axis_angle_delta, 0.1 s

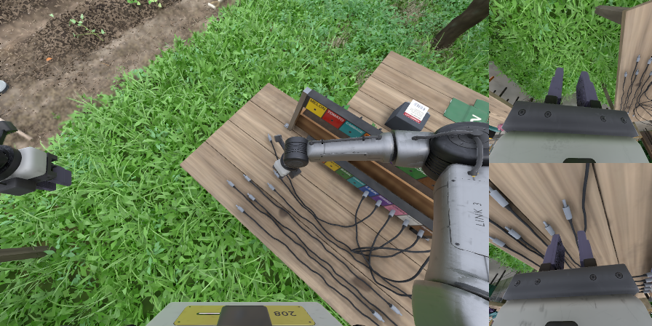R 433 -154 93, -1 0 -100, 50 -87 0, 25. L 330 451 333, 0 0 -100, 34 -94 0, 25. Base. Head 0 69. Camera 216 0 740, 36 0 -93, 0 -100 0

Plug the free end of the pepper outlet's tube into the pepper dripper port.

right position: 0.3 0.6 -3.2; rotation: 0.00 -0.10 1.00 5.0
left position: 0.0 0.0 0.0; rotation: -0.97 -0.23 -0.01 0.1
base: 0.0 0.0 0.0
head: -0.1 -0.1
